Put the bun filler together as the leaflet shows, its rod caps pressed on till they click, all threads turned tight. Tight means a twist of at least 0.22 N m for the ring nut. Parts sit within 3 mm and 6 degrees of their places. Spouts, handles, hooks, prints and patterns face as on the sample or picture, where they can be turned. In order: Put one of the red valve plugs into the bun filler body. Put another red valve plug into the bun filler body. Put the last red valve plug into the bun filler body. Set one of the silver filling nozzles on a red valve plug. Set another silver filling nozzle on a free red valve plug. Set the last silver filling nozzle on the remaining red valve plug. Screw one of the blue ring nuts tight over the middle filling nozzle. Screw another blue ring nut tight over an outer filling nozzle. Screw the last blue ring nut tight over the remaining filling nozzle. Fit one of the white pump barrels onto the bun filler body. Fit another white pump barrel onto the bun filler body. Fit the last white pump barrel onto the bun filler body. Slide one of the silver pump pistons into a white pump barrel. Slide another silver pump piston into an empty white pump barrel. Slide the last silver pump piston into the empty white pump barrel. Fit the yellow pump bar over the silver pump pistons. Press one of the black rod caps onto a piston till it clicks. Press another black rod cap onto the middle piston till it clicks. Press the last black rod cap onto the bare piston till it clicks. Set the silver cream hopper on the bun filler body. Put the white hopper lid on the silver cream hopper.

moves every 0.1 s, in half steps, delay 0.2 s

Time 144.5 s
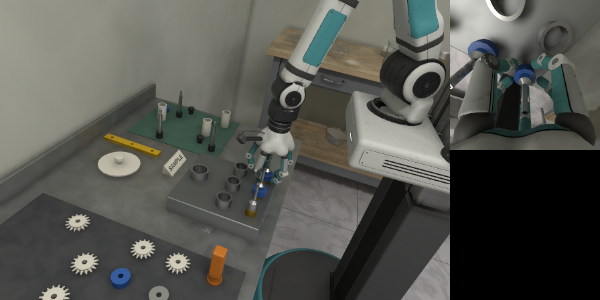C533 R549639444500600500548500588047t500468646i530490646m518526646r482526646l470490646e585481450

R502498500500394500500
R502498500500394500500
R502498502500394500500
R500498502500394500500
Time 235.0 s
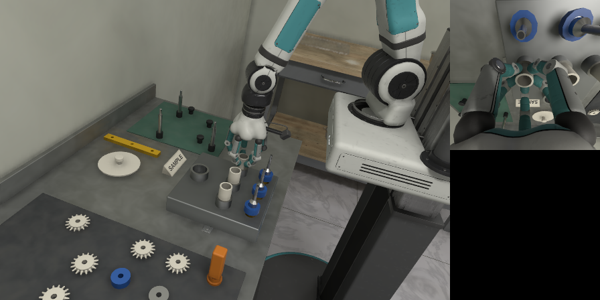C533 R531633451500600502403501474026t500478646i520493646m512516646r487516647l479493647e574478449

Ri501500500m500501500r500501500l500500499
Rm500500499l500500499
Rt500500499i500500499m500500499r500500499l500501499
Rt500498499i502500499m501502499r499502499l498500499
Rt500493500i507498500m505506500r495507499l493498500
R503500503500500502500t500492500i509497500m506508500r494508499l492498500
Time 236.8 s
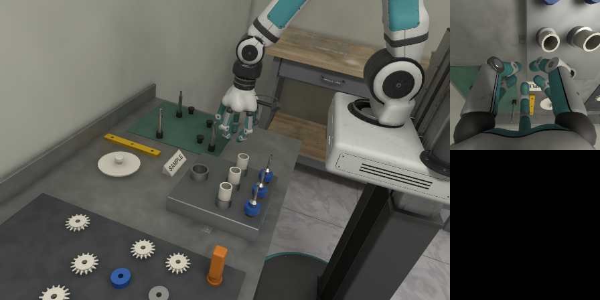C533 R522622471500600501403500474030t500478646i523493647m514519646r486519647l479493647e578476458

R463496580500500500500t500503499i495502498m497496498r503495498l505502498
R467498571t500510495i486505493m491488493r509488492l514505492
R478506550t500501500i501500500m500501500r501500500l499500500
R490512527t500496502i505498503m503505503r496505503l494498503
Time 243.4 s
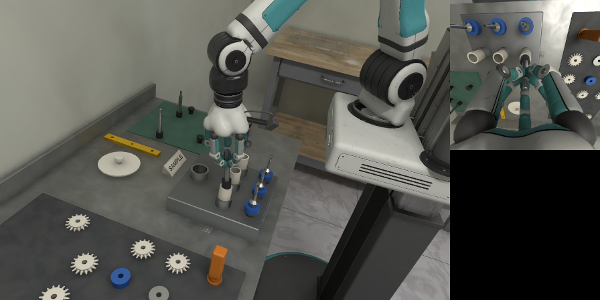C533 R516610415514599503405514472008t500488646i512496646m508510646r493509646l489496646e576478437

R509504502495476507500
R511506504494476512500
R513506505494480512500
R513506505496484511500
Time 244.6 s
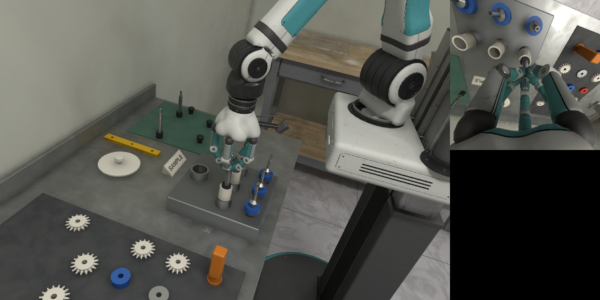C533 R519614415500600500416501446008t500488646i512496646m507510646r493509646l489496646e581476438

R503514503
R502514502
R502516502
R503516503
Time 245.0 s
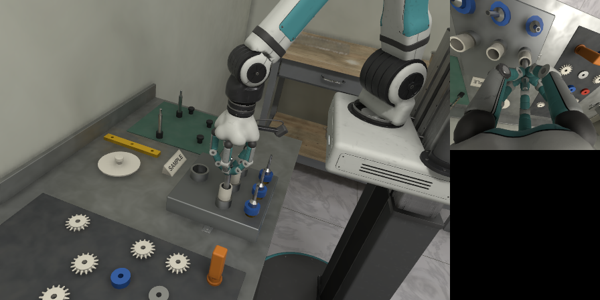C533 R519617415500600500416501446008t500488646i512496646m507510646r493509646l489496646e580476438

R503514503
R503514503i479507486m485482485r513482486l521506485
R502516502
R502516502
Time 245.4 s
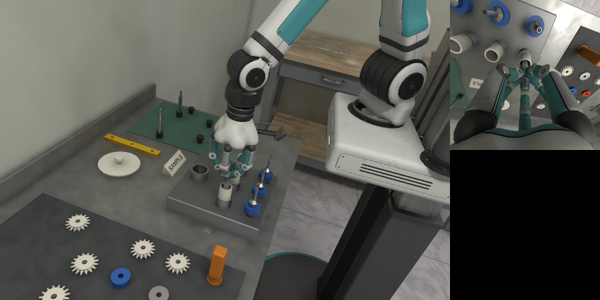C533 R519619415500600500416501446008t500488646i512496646m507510646r493509646l489496646e578477437

R502514502
R503514503
R503514503
R503516503
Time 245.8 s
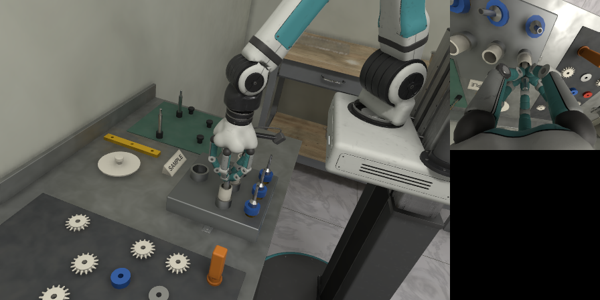C533 R519622415500600500416501446008t500488646i512496646m507510646r493509646l489496646e576478437

R502516502
R502516502
R503514503
R503514503
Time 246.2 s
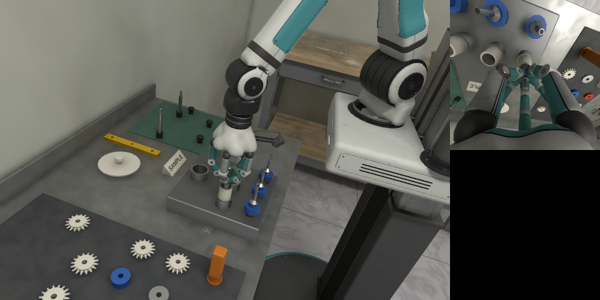C533 R519624415500600500416501446008t500488646i512496646m507510646r493509646l489496646e574479436

R503514503
R502512502
hold
R502498502500500500500
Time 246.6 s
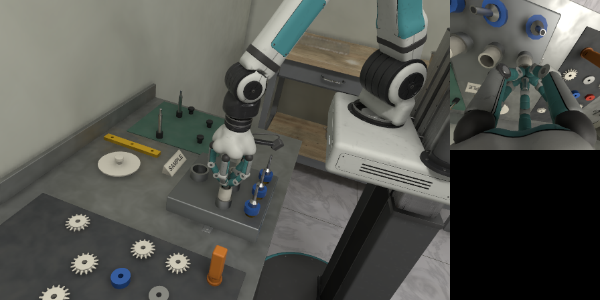C533 R519625415500600500416500446008t500488646i512496646m507510646r493509646l489496646e573479436

Rm487482485r514482485l521507485
hold
hold
hold
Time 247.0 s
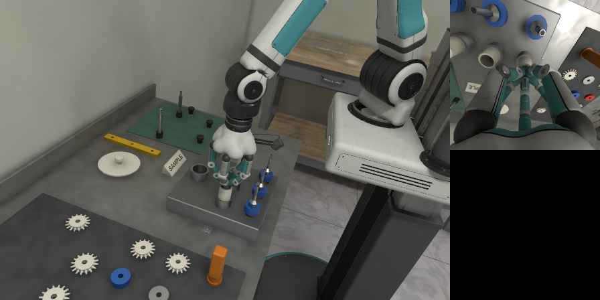C533 R519625415500600500416500446009t500487646i512496646m508510647r492510647l488496646e574479436

hold
Rt500508495i488504492m492489492r508489492l512504492
R502500502t500501499i499500499m499499499r501499499l501500499
Rt500499500i501500500m500501500r500501500l499500500
hold
R502502502t500499500m500500499r500500499
Ri501500500m500500499r499500500l499500500
Rt500496500i504498500m503503500r497503500l496499500
Rt500493500i507497500m505507500r495507500l492497500
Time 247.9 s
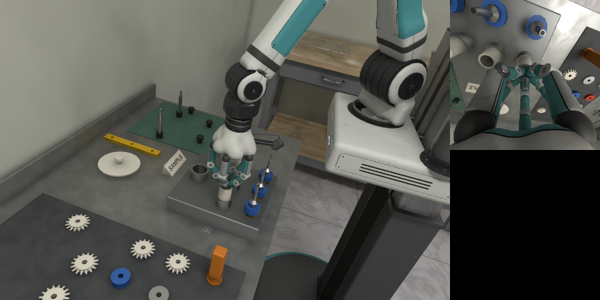C533 R519625415500600500416500446013t500486646i514496647m509511646r491511647l487496647e574479436

Ri506498500m504506500l493498500
Rm502504500r498504500l496499500
Rm500501500r500501500
hold
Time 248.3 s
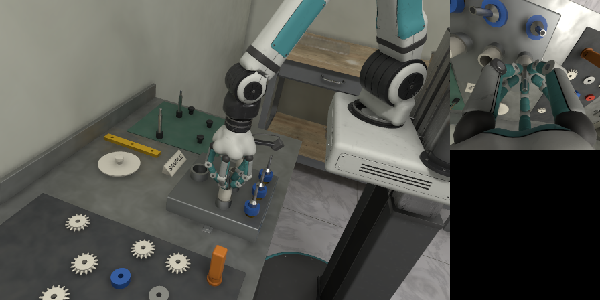C533 R519625415500600500416501446027t500479646i520493646m513517646r487517647l480494646e574479436

R502490502
R502472502
R499450506
R494432518
R482438537
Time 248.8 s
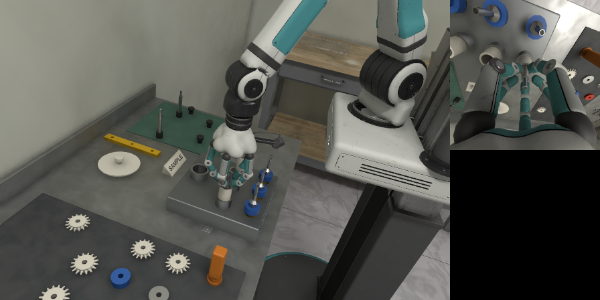C533 R519620416500600500416500446026t500479646i520493647m512517646r488517646l480494646e578477437

R463466564
R451494583
R446508590
R446510590500498500500
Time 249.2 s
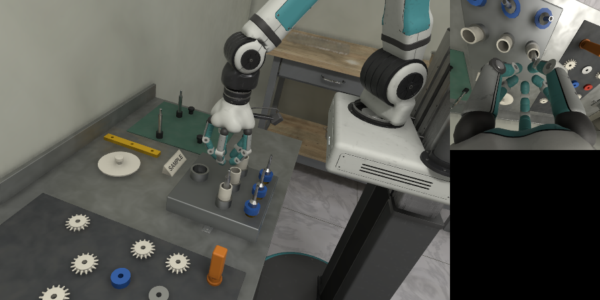C533 R513612425500600500416500446026t500479646i520493647m512517646r488517646l480494646e580476443

R448510589
R448510589
R448510589
R448508587
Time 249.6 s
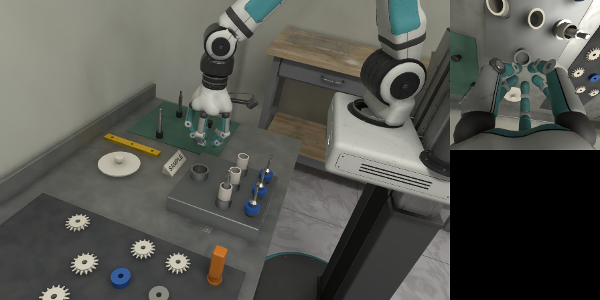C533 R501614445501600499416500446026t500479646i520493647m512517646r488517646l480494646e571479449

R448508587
R448508589500498502500
R450508589
R448508589
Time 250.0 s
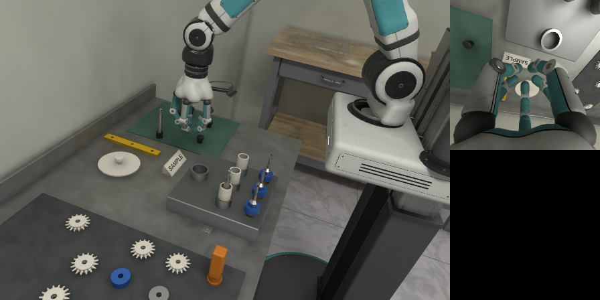C533 R489616464501600500416501445026t500479646i520493647m512517646r488517646l480494646e562485456

R448510589
R448510587
R450508587
R452508587502498502500
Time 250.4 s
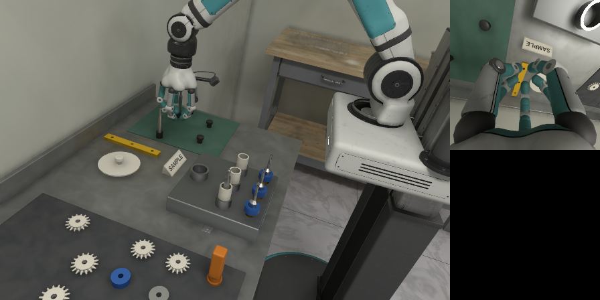C533 R476619485501600499417500445026t500479646i520493647m512517646r488517646l480494646e553493465

R453508582
R461510566
R478514540
R490512519500500502500
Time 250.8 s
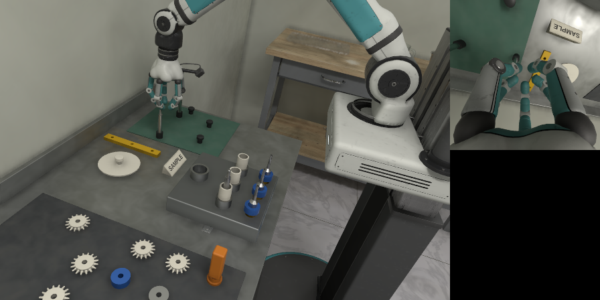C533 R466621502501600500417500444026t500479646i520493647m512517646r488517646l480494646e546503473

R497506507
hold
hold
hold
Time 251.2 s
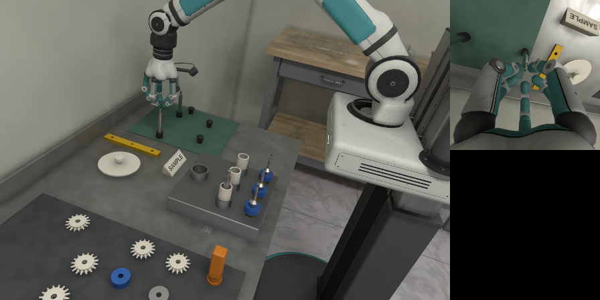C533 R464623505500600500417500444026t500479646i520493647m512517646r488517646l480494646e545505474

hold
hold
R504496499
hold
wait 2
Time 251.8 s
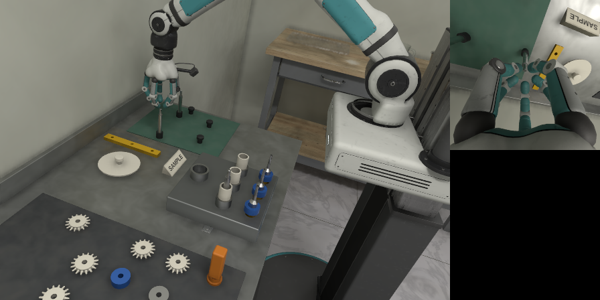C533 R464623504500600500417500444026t500479646i520493647m512517646r488517646l480494646e545505474

R502516500
R502536500
R502548500
R502548502
R502538502
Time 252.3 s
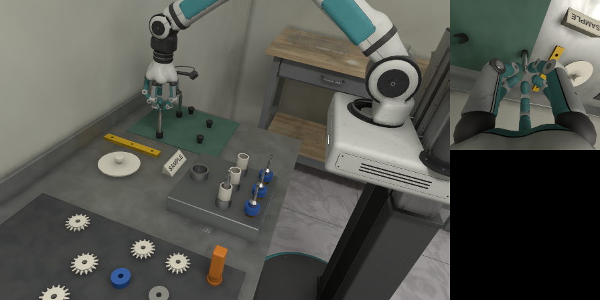C533 R464630504500600500417500444026t500479646i520493647m512517646r488517646l480494646e543508475

R502526502
R502512500
hold
hold
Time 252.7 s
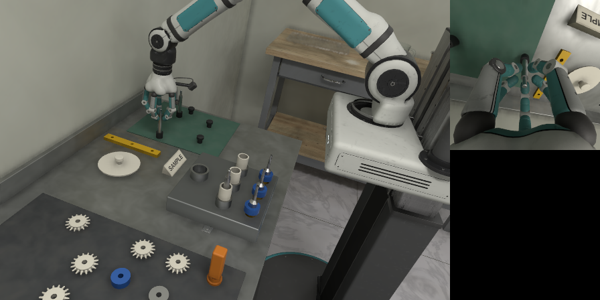C533 R464636504500600500417500444026t500479646i520493647m512517646r488517646l480494646e541512476

Rt500501500i499501500m500499500r501499500l501500500
Rt500504500i495502500m498496500r503496500l504501500
hold
Rt500504500i495501500m497497500r503496500l505501500
Rt500504500i495501500m497496500r503496500l505501500
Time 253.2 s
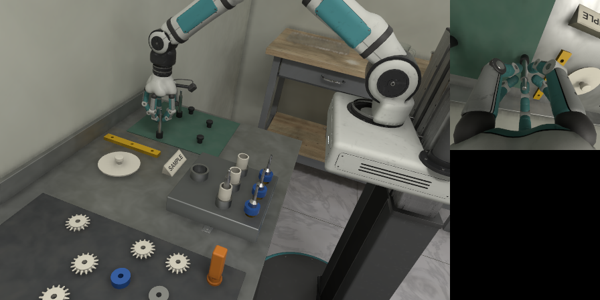C533 R464636504500600500417500444020t500482646i517495647m511515646r490514647l482494647e541512476

Rt500504500i495501500r503496500l505501500
Rt500504500i495502500m497496500r503496500l505502500
Rt500504501i494502500m497496500r503495500l505502500
Rt500499500i499500499m498498500r500499499l500500499
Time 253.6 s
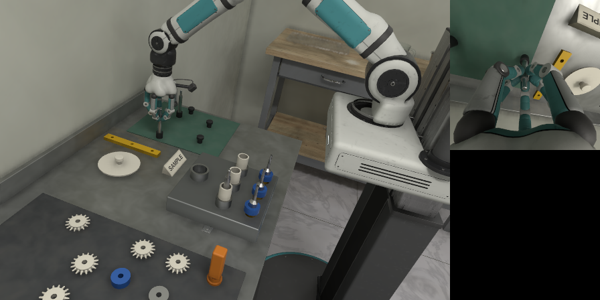C533 R464636504500600500417500444012t500486646i513495647m509512647r492511647l486495647e541512476

Rt500505497i490503494m495493495r506491494l510503494
Rt500512492i482506487m490486488r511485487l518506488
Rt500516489i477508483m487482484r515481483l523508483
Rt500516490m488483486r514481484l523508484
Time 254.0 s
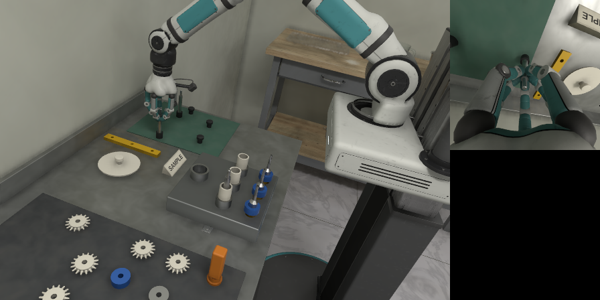C533 R464636504500600500417500444009t500487646i512496647m507509646r493510647l488496647e541512476

Rt500515491r513482485l522507485
hold
hold
R504480499
R508462492
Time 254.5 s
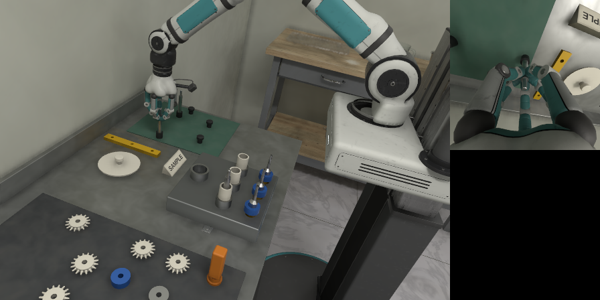C533 R464636504500600500417500444008t500487646i511496646m507509646r493509646l488496646e541512476

R528458469500500498500
R547462444
R558464430502500498500
R563466424501500496500
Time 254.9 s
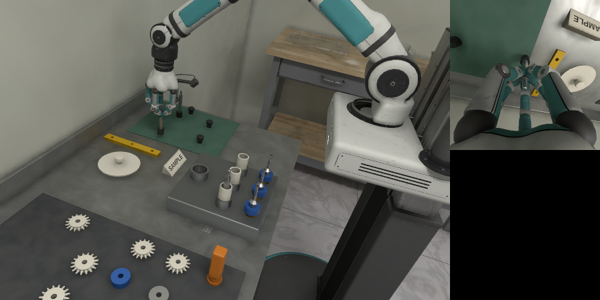C533 R469629498501600500417500444008t500487646i511496646m507509646r493509646l488496646e545503472

R565468424499500494500
R565468424499500494500
R563466424501500494500
R563466424i478507485l522505485
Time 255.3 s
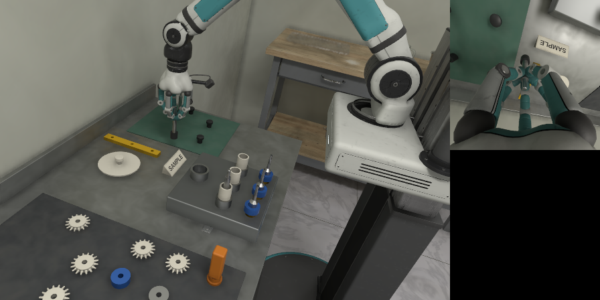C533 R481623483503600501417503444008t500487646i511496646m507509646r493509646l488496646e555491463

R565468424499500494500
R565468424499500494500
R563468424501500494500
R563468426501500494500
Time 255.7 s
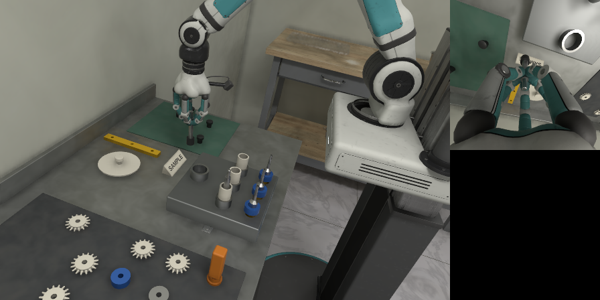C533 R496615464507600501417506444008t500487646i511496647m507509646r493509646l488496646e566483455

R563466426499500494500
R563466424499500494500
R565468424
R563470426499500496500
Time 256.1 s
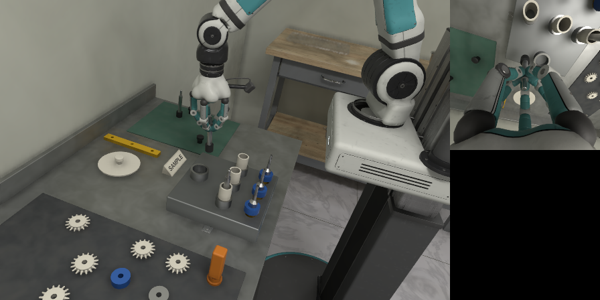C533 R510609448511599502418510444008t500487646i511496647m507509646r493509646l488496646e578476449

R555482436499502496500
R544498449
R524514472
R510522492
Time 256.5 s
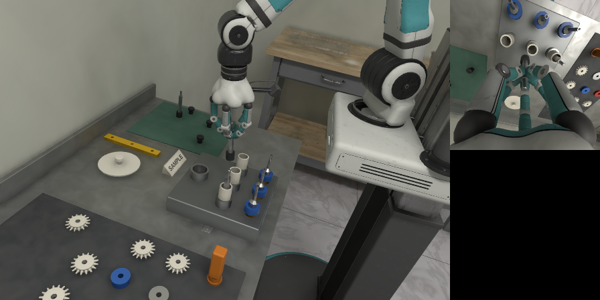C533 R521605435512599502417512445008t500487646i511496647m507509646r493509646l488496646e587473445

R502516500
hold
hold
R502498502500500498500
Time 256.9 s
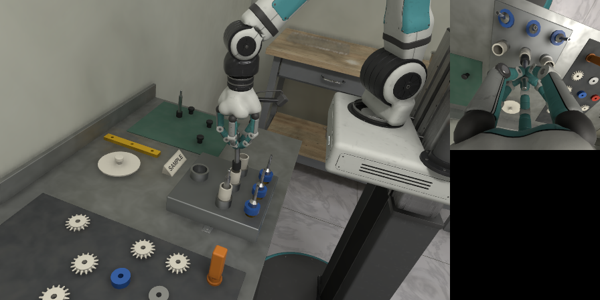C533 R523609432513599502417512445008t500487646i511496647m507509646r493509646l488496646e585474445

Rr512482486
hold
hold
hold
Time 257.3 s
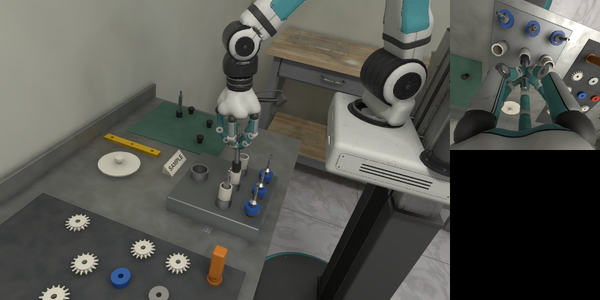C533 R523609432514599502417513445008t500487646i511496647m507509646r493509646l488496646e584474444

R503500503
R501504504502498500500
R500506502
R502504500
R502502502500502502500
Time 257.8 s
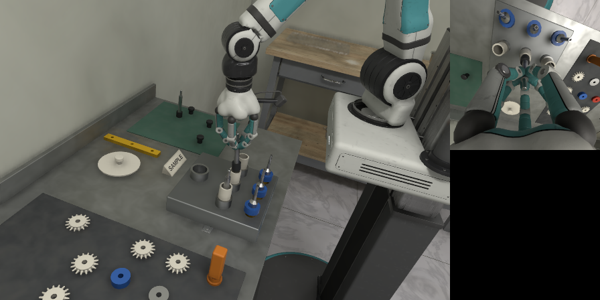C533 R522610432514599503418513444008t500487646i511496647m507509646r493509646l488496646e583474444

R500502502500506502500
R500500502500512502500
R502502502502520502500
R506504501501524506500
